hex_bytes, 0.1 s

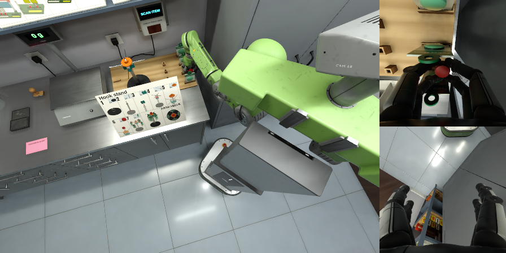R 830 890 514, 0 100 0, -81 0 58, 126, tips 18 -74 147, 18 74 147, -18 74 147, -18 -74 147. L -14 952 686, 0 100 0, 96 0 27, 6, tips 19 11 147, 18 -11 147, -18 -10 146, -18 10 146. Base. Camera 1032, -2 95 31, 100 2 0

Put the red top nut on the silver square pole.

8008008008008008000008008008008008008008008008008008008008007FE76E800800800F1D800800800800800800800800800800800800800800800
